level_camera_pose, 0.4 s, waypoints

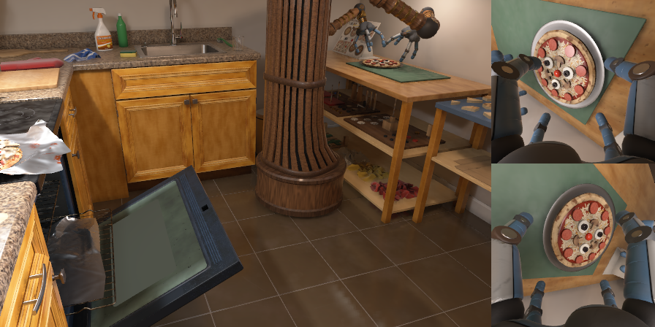R 1038 432 2692, -34 86 37, 10 -36 93, 195, tips 0 -107 180, 111 0 179, 0 107 179, -111 0 178. L 896 431 2872, 27 87 -42, -93 35 13, 160, tips 0 89 179, 90 0 179, 0 -90 179, -90 0 179. Base. Camera 1353, 0 43 90, 100 0 0
R759608923466586537510464593195t500500500i500500500m500500500r500500500 L724608968527587458407535513160t500500500i500500500m500500500r500500500 B500500500

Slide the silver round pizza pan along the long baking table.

R759611923466586537510464593187t500507499i492500500m500495499r508500500 L724611968527587458407535513160t500500501
